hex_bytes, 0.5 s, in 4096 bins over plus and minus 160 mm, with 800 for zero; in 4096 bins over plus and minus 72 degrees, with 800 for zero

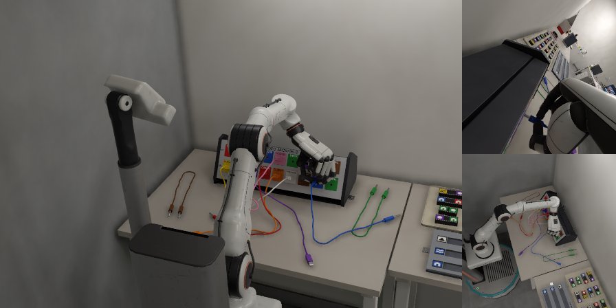R 218 1098 1671, -12 96 -24, 92 1 -39, 0, tips 24 50 155, 26 79 157, 9 65 88, -14 62 79, -32 59 72. Base. Camera 1178, -3 50 87, 100 7 0

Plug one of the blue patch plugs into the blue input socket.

7FF8017F8800800800EB88047A87F57EE8817F68007D98818027E28348057E7833800800800
